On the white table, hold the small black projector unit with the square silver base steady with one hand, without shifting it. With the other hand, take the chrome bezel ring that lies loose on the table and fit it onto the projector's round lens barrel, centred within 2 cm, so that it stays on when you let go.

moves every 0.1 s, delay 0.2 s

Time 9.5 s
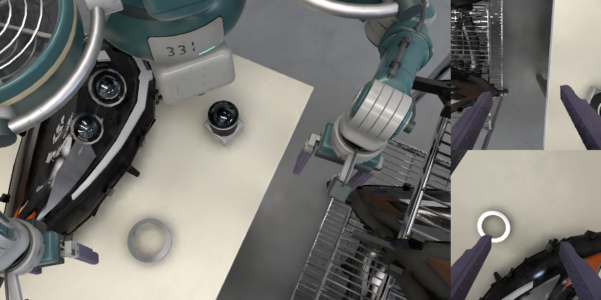C572 R437675260504600496401503485080e401634303 L542673293493600493406496533080e567635344

hold
R500498500 L500498500
R500494500e500494500 L500494500e500494500
R500488500e500487500 L500488500e500487500
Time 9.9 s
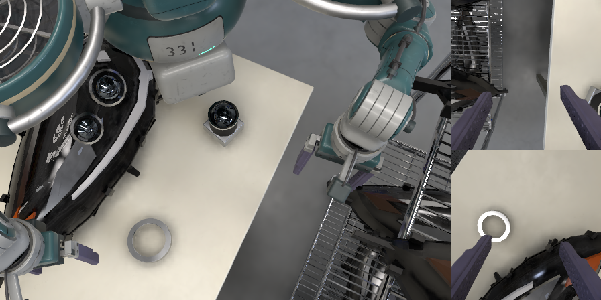C572 R437675260504600496401503485080e401634303 L542673293493600493406496533080e567635344

R500482500e500483500 L500482500e500483500
R500477500e501479500 L500477500e500478499
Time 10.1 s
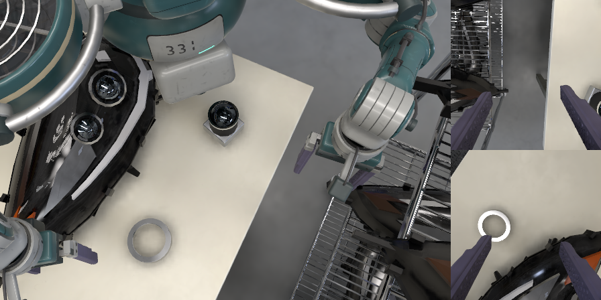C572 R437673260504600496401503485080e402633303 L542671294493600493406496533080e567634344

R500474500e501476500 L500474500e500475499
R500475500e501476500 L500475500e500476499
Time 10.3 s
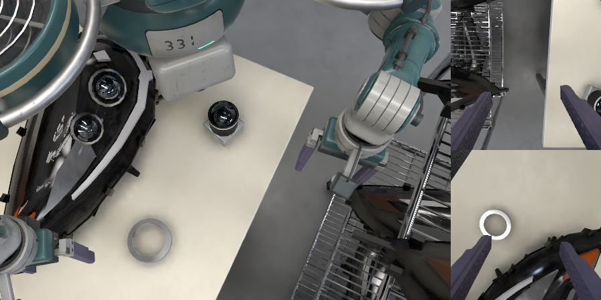C572 R437669260504600496401503485080e402630303 L542667294493600493406496533080e567631344

R500476500e500476500 L500476500e499477499
R500479500e500478500 L500479500e500479500
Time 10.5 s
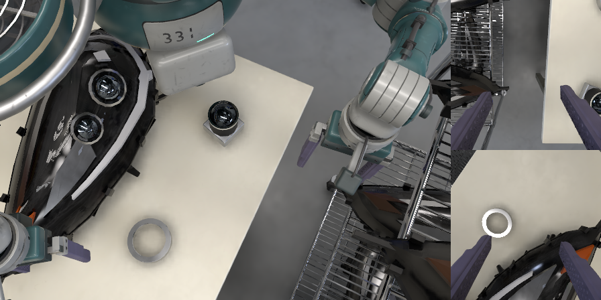C572 R437663260504600496401503485080e402625303 L542661294493600493406496533080e567625344

R500480500e500480500 L500480500e500479500
R500481500e500481500 L500481500e500480500
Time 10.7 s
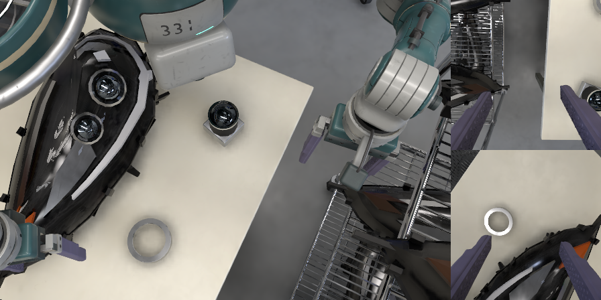C572 R437658260504600496401503485080e402620303 L542656293493600493406496533080e567620344

R500479500e500480500 L500479500e500480500
R500479500e500479500 L500479500e500480500
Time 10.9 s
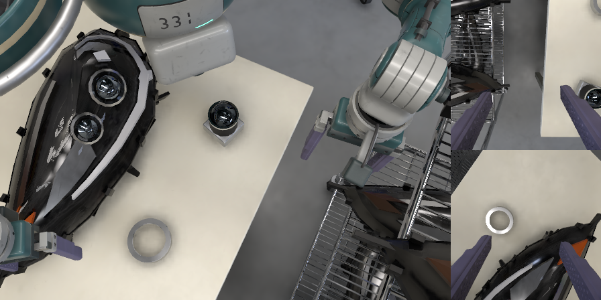C572 R437654260504600496401503485080e402615303 L542652294493600493406496533080e567616344

R500480500e500479500 L500480500e500479500
R500482500e500481500 L500482500e500481500
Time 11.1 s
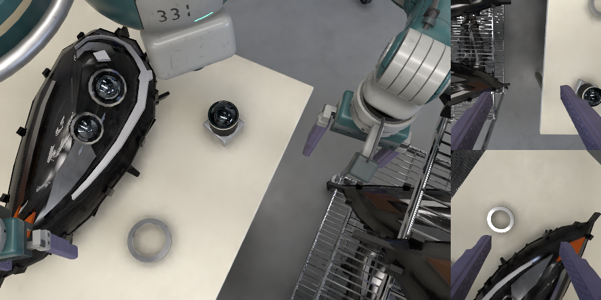C572 R437649260504600496401503485080e402611303 L542647294493600493406496533080e567612344

R500482500e500483500 L500482500e500482500
R500481500e500481500 L500480500e500481500
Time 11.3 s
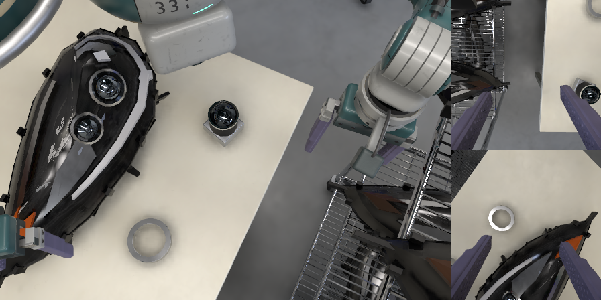C572 R437645260504600496401503485080e402606303 L542643294493600493406495533080e567607344

R500480500e500480500 L500480500e500480500
R500482500e500481500 L501482500e500481500
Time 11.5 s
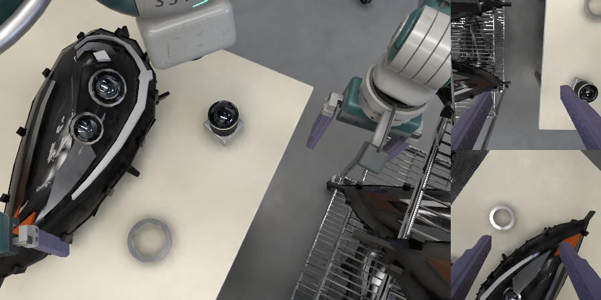C572 R437641260504600496401503485080e402603303 L542639294493600493406495533080e567603344

R500484500e500484500 L501484499e500483500
R501486500e500485500 L500485499e501485500
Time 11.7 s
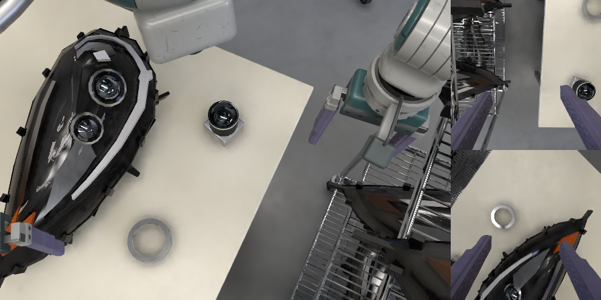C572 R437637260504600496401503485080e402598303 L542635294493600493406495533080e567599344

R500491499e499488500 L500490499e501488501
hold
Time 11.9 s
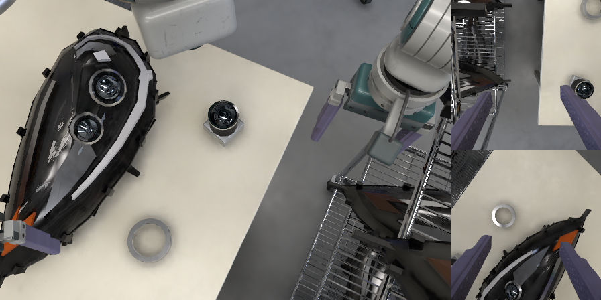C572 R437634260504600496401503485080e402595303 L542632293493600493406495533080e567596344

hold
hold
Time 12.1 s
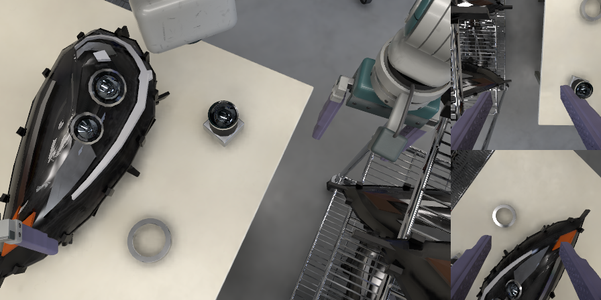C572 R437633260504600496401503485080e402592303 L542631293493600493406496533080e567593344

hold
hold
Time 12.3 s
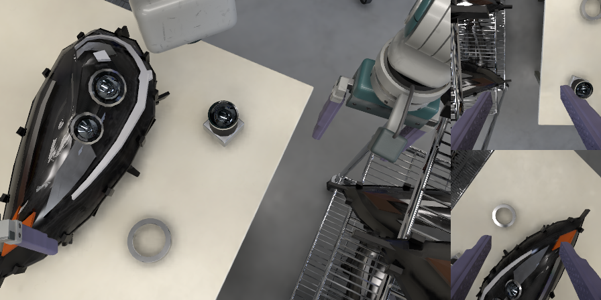C572 R437633260504600496401503485080e401592303 L542631293493600493406496533080e567593344

R504509503499500500460 L496509507497501501500e510503511
R508520505497499500460 L493520515495503503500e519509521
R510532507496499499460 L490530523493504504500
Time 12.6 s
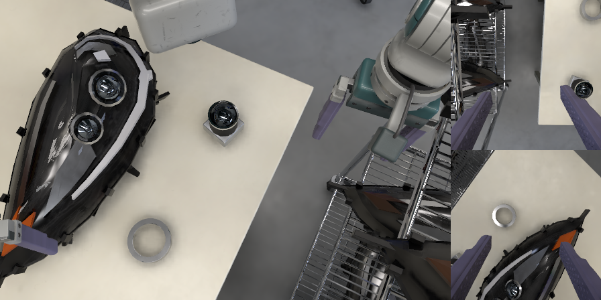C572 R437633260504600496401503485080e401592303 L542631293493600493406496533080e567593344

R512537507495499499500 L488535525490504505500
R514541509495498499460 L486539529490505506500
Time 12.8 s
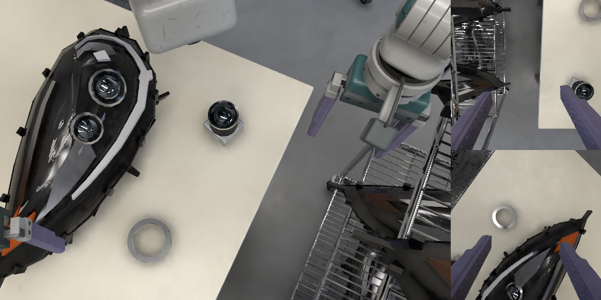C572 R438637261504600494401503484080e400594303 L541635296491599490406495535080e571594349

R515541509494498499500 L486538529490505506500
R515541508494499498500 L486538529490505506500
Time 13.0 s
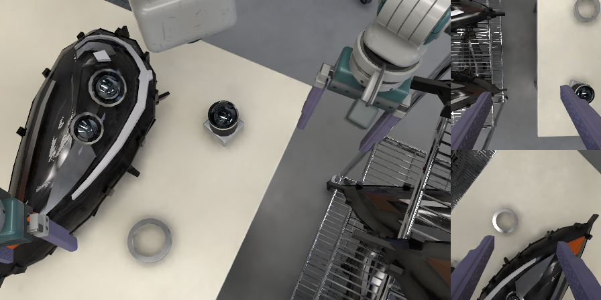C572 R441645262504599490401503483068e398597305 L538642302488598483408495538080e576599356

R514542509494499498500 L486538529490505506500
R514541509494498499500 L486538529490506506500
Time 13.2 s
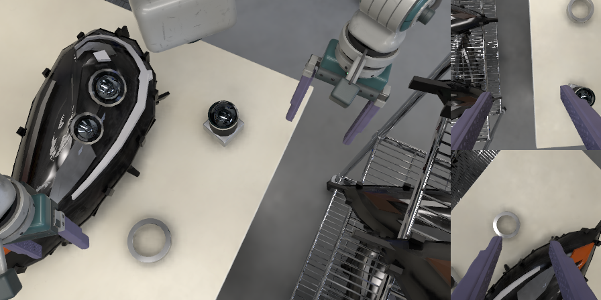C572 R444653264505599486402502482050e397601306 L536651308483595476409494542080e580604365

R514541509494498499500 L486538529490506506500
R515541508494499499500 L486537528490505506500
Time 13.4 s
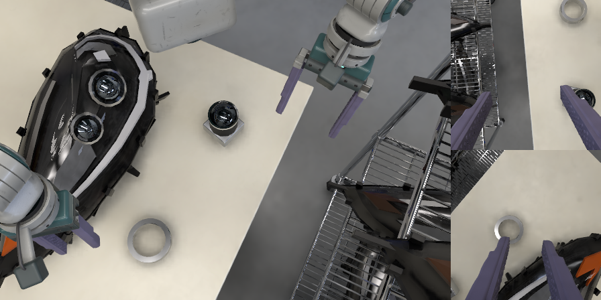C572 R447662266506598482402503481037e397604307 L533659314478593469411494546080e582607374

R515541509494499499500 L486537528490505506500
R515541509494498499500 L487537529489505506500
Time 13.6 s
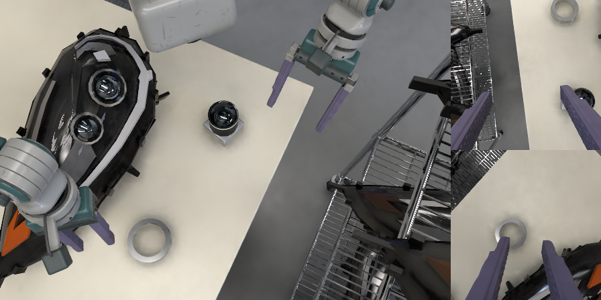C572 R450671268507597478402502480037e397608307 L530667320472589464414493550080e583609383

R514541508494498498500 L487536529489505505500
R513539508495499498500 L487534527490505505500
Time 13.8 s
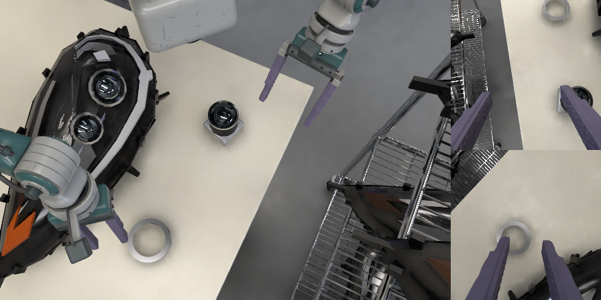C572 R453680270507596474402501479037e399613307 L527675326467585459416493553080e583609390

R512536508495499499500 L487533525491505505500
R511531507495498500500 L488528523492505504500
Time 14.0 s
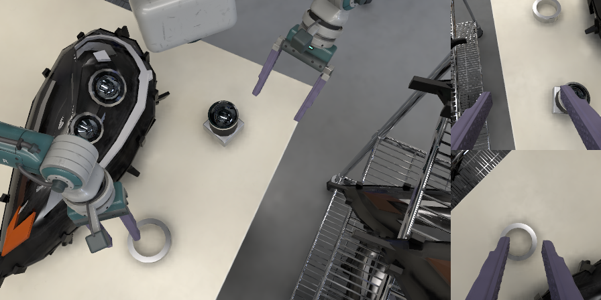C572 R457689271509595470403502477037e401617308 L525683333462580453418494557080e583610395

R509526505496499499500 L490523520493504504500
R508523505496499499500 L491521517493503503500
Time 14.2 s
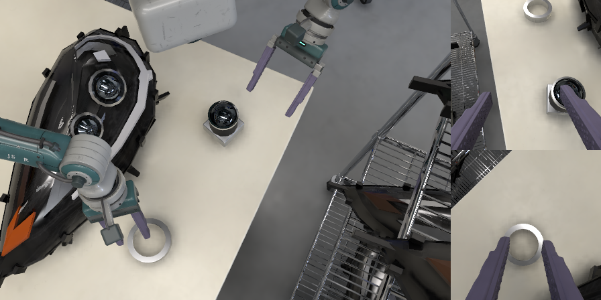C572 R459697273509594467403501477037e404622309 L522690338457575449420495560080e581613398

R508522505 L491520517494503503500
R509522506497499500500 L491519518495503503500
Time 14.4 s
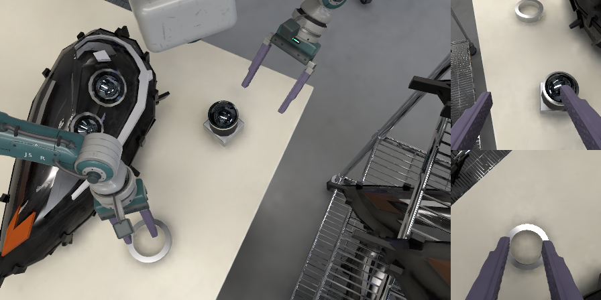C572 R461703274510593464403501476037e406626309 L520695342454571447422496563080e579616401

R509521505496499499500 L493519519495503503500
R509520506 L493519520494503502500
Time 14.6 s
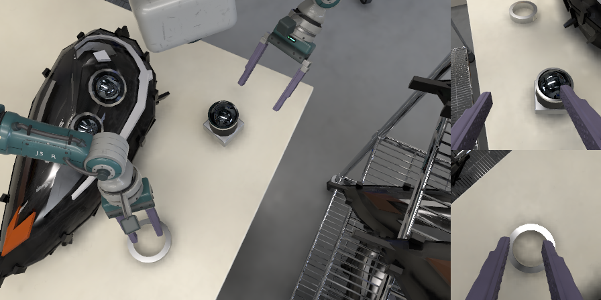C572 R463708275511592462403501475037e408629310 L518699346451567445424497564080e576620407

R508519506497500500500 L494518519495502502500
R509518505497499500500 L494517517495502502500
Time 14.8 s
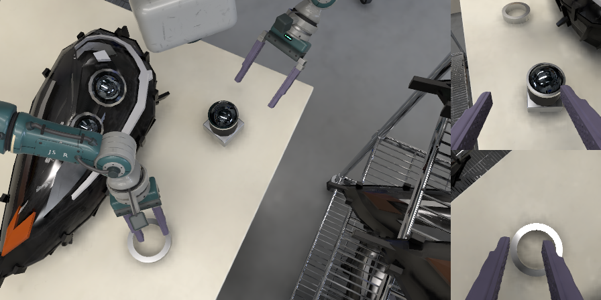C572 R465713276511591460403500474037e411632312 L516704350447564443425497566080e570625414

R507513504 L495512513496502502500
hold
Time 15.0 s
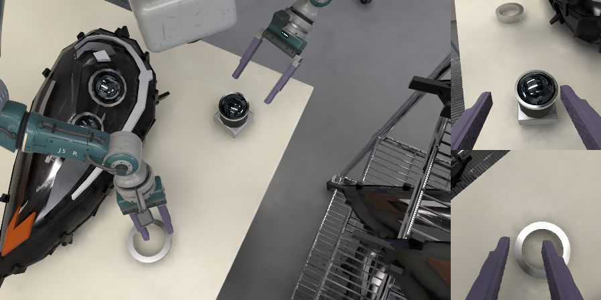C572 R467717278511590458403500474037e413634313 L515707354445560442426499568080e562628421

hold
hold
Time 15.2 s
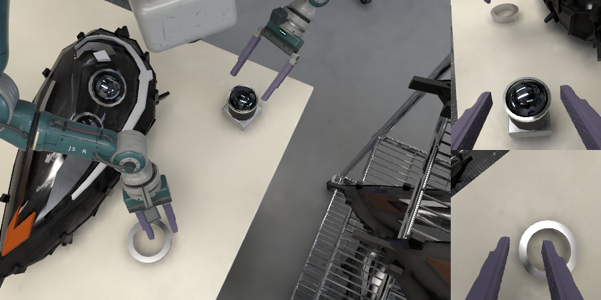C572 R469720278512589457404500473037e416636314 L514710357444557441427500569080e557631424

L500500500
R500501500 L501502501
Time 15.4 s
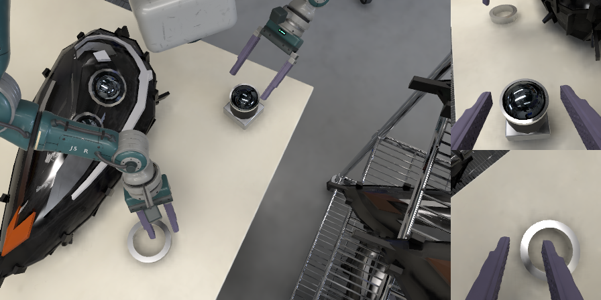C572 R469720279512589457404500473037e416637314 L514711357443557441428500569080e556631424

R500505500499500500500 L504511503
R500510500 L508522506
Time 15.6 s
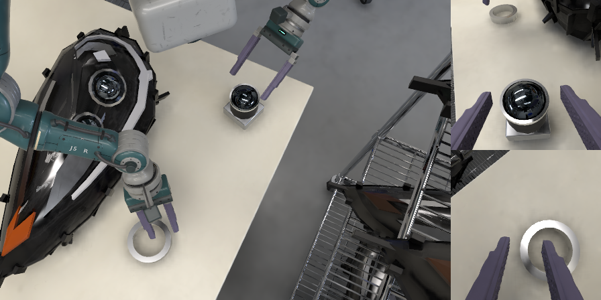C572 R469720279512589457404500473037e416637314 L514711357443557441428500569080e556631424

R499515500 L511530510
R500518500 L513535512
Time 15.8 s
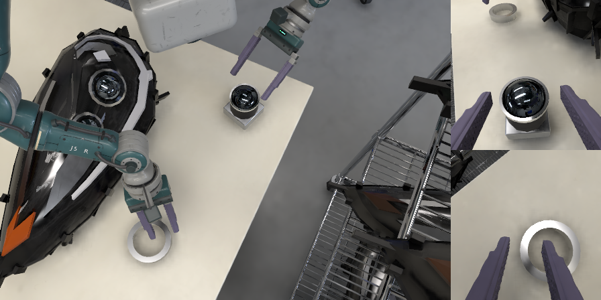C572 R469721278512589456404500473037e416637315 L514712358443557441428500569080e555632424

R500519500 L513537511
R500516500 L510534508
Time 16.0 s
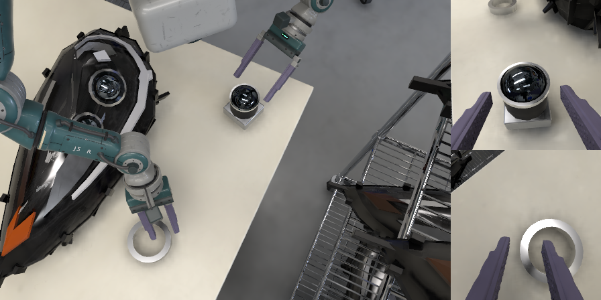C572 R469724278512589456404499473037e418638315 L517719360443557441428500569080e552636422

R500514500 L502526502501501499500
R500514500 L494518495
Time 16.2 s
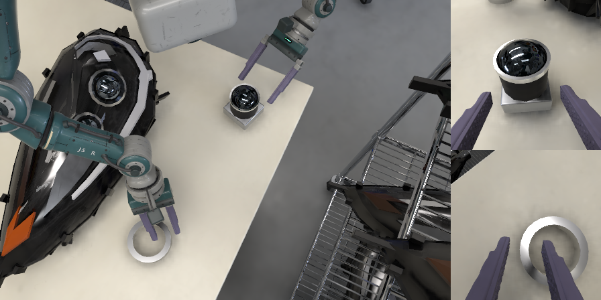C572 R469728279512589456404499473037e420640317 L519726362443557440428500569080e548641418

R500511500 L490512490
R500508500 L490508489
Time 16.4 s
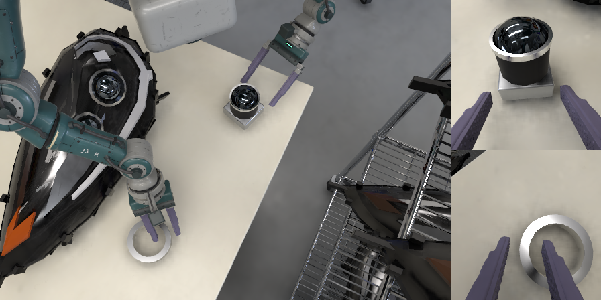C572 R469731278512589456404499473037e422641318 L520732363443557441428500569080e545645413

R499505500 L494504493
hold
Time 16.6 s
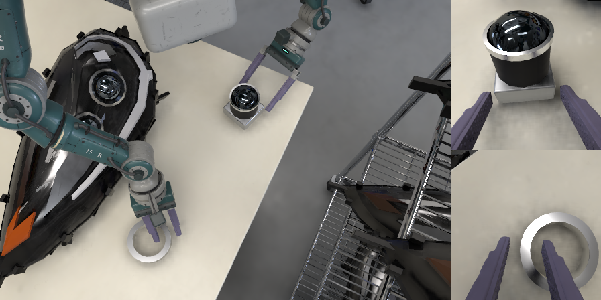C572 R469734278512589456404499473037e424642319 L518735360443557441428500570080e543648410

hold
hold
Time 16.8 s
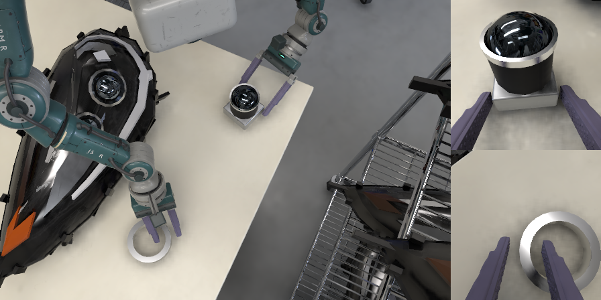C572 R469735278512589456404499473037e424643319 L516736359443557441428500570080e542648409

R500500500500500500462 L500500500500500500487
hold
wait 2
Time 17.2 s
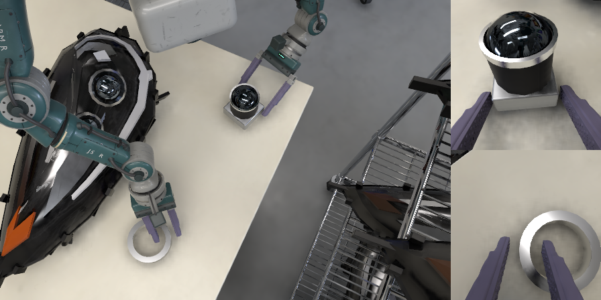C572 R468735278512589456404499473037e424643319 L516736359443558441428500570080e542648409

hold
hold
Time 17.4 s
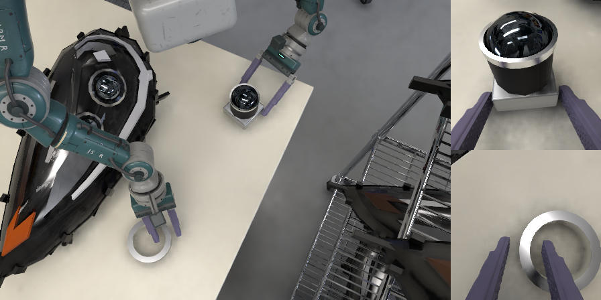C572 R469735278512589456404499473035e424643319 L516736359443557441428500570073e542648409

hold
L500500500500500500494
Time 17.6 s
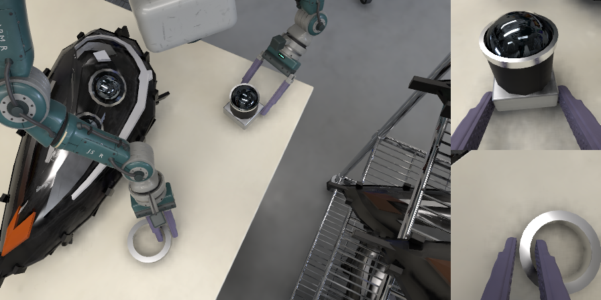C572 R469735278512589456404500473017e424643319 L516736359443557441428500570072e542648409

hold
hold
